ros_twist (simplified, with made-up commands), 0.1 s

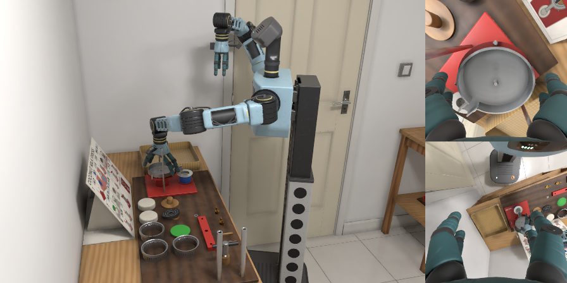R 281 -132 526, 0 0 -100, 0 100 0, 112, tips 19 -66 131, 19 66 131, -19 66 131, -19 -66 131. L 529 89 104, 0 0 -100, 91 -42 0, 112, tips 19 83 121, 19 -82 121, -19 -83 121, -19 82 121. Base. Camera 87 1698 967, 11 -91 -40, -99 -13 1

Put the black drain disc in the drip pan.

right_twist: {linear: {x: 0.000, y: 0.000, z: 0.000}, angular: {x: 0.00, y: 0.00, z: 0.00}}
right_gripper: {position: 0.112}
right_thumb: {thumb_x: 0.000, thumb_y: 0.000, thumb_z: 0.000}
right_index: {index_x: 0.000, index_y: 0.000, index_z: 0.000}
right_middle: {middle_x: 0.000, middle_y: 0.000, middle_z: 0.000}
right_ring: {ring_x: 0.000, ring_y: 0.000, ring_z: 0.000}
left_twist: {linear: {x: -0.001, y: 0.003, z: 0.103}, angular: {x: 0.00, y: 0.00, z: 0.00}}
left_gripper: {position: 0.112}
left_thumb: {thumb_x: 0.000, thumb_y: -0.120, thumb_z: 0.079}
left_index: {index_x: 0.000, index_y: 0.128, index_z: 0.078}
left_middle: {middle_x: 0.000, middle_y: 0.106, middle_z: 0.068}
left_ring: {ring_x: 0.000, ring_y: -0.119, ring_z: 0.079}
cmd_vel: {linear: {x: 0.000, y: 0.000}, angular: {z: 0.00}}
